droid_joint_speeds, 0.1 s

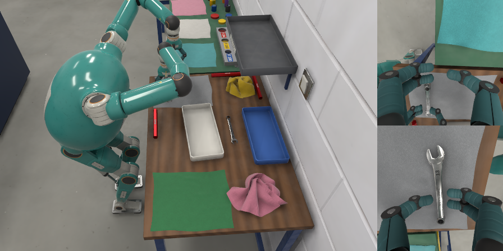R joints 129 25 -79 104 101 -85 -72, 348 107 28, 0 0 -100, -100 3 0, 23, tips 0 -21 130, 12 20 131, -12 20 130. L joints 146 98 -109 130 -72 82 56, 391 281 68, 0 1 -100, 100 -2 0, 22, tips 0 20 130, 12 -19 131, -12 -19 131. Torso joints 367. Base. Camera 374 -1099 1045, 4 67 -74, 100 -8 -1

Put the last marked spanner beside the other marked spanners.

[0.07, 0.16, 0.14, -0.01, 0.15, -0.15, -0.11, 0.81, 0.000, 0.000, 0.000, 0.000, 0.000, 0.000, 0.000, 0.000, 0.000, 0.00, 0.00, 0.00, 0.00, 0.00, 0.00, 0.00, 0.83, 0.000, 0.000, 0.000, 0.000, 0.000, 0.000, 0.000, 0.000, 0.000, 0.000, 0.000, 0.000, 0.00]
